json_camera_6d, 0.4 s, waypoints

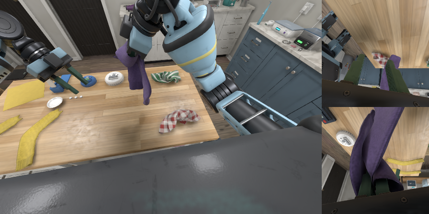R -108 -157 364, -56 31 77, 3 93 -36, 4. L -303 -78 422, 54 62 57, 33 -78 54, 42. Base. Head -10 55. Camera 1380, 0 -57 -82
{"right": {"position": [-0.108, -0.157, 0.364], "rotation": [0.830, 0.172, 0.530, 0.034, 0.934, -0.356], "gripper": 0.004}, "left": {"position": [-0.303, -0.078, 0.422], "rotation": [-0.773, 0.106, 0.626, 0.329, -0.777, 0.537], "gripper": 0.042}, "base": [0.000, 0.000, 0.000], "head": [-0.172, 0.958]}

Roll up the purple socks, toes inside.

{"right": {"position": [-0.102, -0.153, 0.365], "rotation": [0.853, -0.075, 0.516, 0.271, 0.910, -0.315], "gripper": 0.004}, "left": {"position": [-0.303, -0.078, 0.422], "rotation": [-0.778, 0.102, 0.620, 0.329, -0.775, 0.540], "gripper": 0.041}, "base": [0.000, 0.000, 0.000], "head": [-0.171, 0.958]}
